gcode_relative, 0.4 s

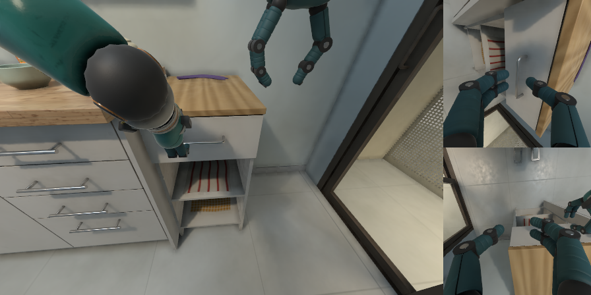R 467 -130 302, -1 0 -100, 1 100 0, 43, tips 0 -31 145, 12 29 147, -12 29 147. L 527 75 145, 70 -1 -72, 72 0 70, 28, tips 0 24 145, 12 -21 146, -12 -22 147. Base. Camera 194 -6 352, 80 -6 -59, -7 -100 0

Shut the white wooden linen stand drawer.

T1 G91 G1 X0.0 Y0.0 Z0.0 A0.0 B0.0 C0.0 S42.6
T2 G91 G1 X-7.9 Y9.5 Z8.6
